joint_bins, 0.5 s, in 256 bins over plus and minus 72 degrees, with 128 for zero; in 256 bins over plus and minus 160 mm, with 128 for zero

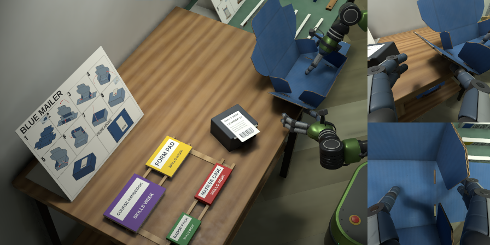R joints -13 2 101 28 -82 91, 536 -89 29, 36 -13 -92, 9 -98 17, 119, tips 0 -69 144, 12 67 147, -12 67 147. L joints 38 -15 98 71 -99 -11, 468 247 66, 91 -37 -22, -41 -89 -21, 86, tips 0 52 145, 12 -50 147, -12 -50 147. Torso joints 616. Base. Camera 160 1466 1444, 34 -55 -76, -85 -53 0

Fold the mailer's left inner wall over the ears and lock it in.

128 128 130 128 127 128 240 128 128 129 128 128 128 128 128 128 128 129 121 127 130 122 174 128 128 128 128 128 128 128 128 128 143 128 128 128
